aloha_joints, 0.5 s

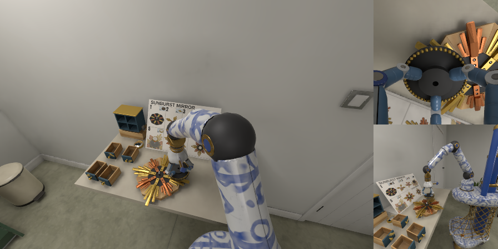R joints -26 30 3 102 -2 49 -50, 469 215 77, -1 -1 -100, 19 98 -1, 46, tips 0 -32 135, 27 16 134, -26 15 134. Torso joints 501. Base. Camera 26 155 716, 78 4 -63, 5 -100 0
[-0.449, 0.517, 0.046, 1.777, -0.031, 0.859, -0.870, 0.32, 0.000, -0.032, 0.135, 0.027, 0.016, 0.134, -0.026, 0.015, 0.134, 0.501, 0.000, 0.000, 0.000]

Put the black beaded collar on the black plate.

[-0.598, 0.650, 0.072, 1.563, -0.046, 0.935, -0.697, 0.22, 0.000, -0.024, 0.132, 0.016, 0.010, 0.130, -0.017, 0.010, 0.129, 0.501, 0.000, 0.000, 0.000]
